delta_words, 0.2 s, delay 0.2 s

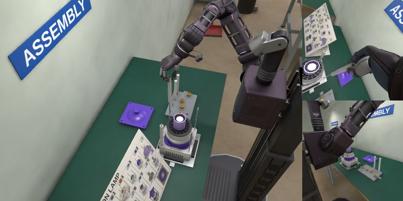R 52 725 774, 0 100 0, -95 0 -31, 9, tips 12 28 104, 20 48 105, 5 50 106, -8 36 47, -18 35 43. Base. Camera 1124, -3 74 67, 100 3 0

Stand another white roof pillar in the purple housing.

R down 6 tipaway 0 close 9t502509497i500497499m499493497r500500500l500500500 B500500500
